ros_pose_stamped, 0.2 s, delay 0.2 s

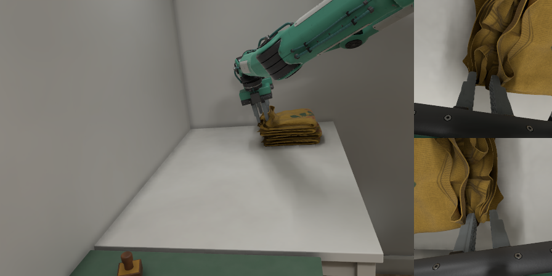R 726 -206 887, -21 1 -98, 87 46 -18, 20. L 670 -92 888, -10 -19 -98, -87 -46 18, 20. Base. Camera -7 1043 1259, 61 -73 -31, -78 -61 -12
right_pose: {position: {x: 0.7259, y: -0.2063, z: 0.8866}, orientation: {x: -0.518, y: -0.849, z: 0.050, w: 0.091}}
right_gripper: {position: 0.0198}
left_pose: {position: {x: 0.6705, y: -0.0920, z: 0.8876}, orientation: {x: 0.855, y: -0.507, z: 0.003, w: 0.107}}
left_gripper: {position: 0.0202}
base: {forward: 0.0000, left: 0.0000, turn_left: 0.000}

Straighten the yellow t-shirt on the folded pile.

right_pose: {position: {x: 0.7297, y: -0.2054, z: 0.9118}, orientation: {x: -0.517, y: -0.853, z: 0.017, w: 0.074}}
left_pose: {position: {x: 0.6739, y: -0.0905, z: 0.9129}, orientation: {x: 0.857, y: -0.510, z: 0.020, w: 0.078}}
base: {forward: 0.0001, left: 0.0000, turn_left: 0.000}
